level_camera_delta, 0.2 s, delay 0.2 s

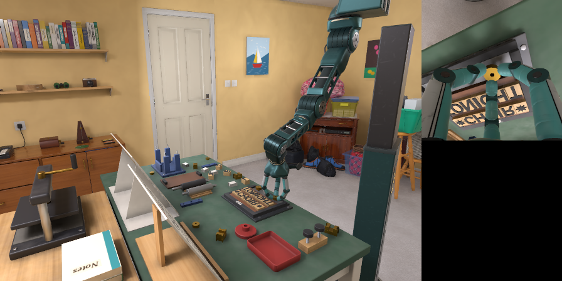R 245 489 941, -2 100 1, -40 0 -92, 19, tips 0 -18 152, 16 9 151, -15 8 151. Base. Camera 526, -1 26 97, 100 3 0

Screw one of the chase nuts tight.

R502500497499601499485t500511495i487492493m512493494 B500500500
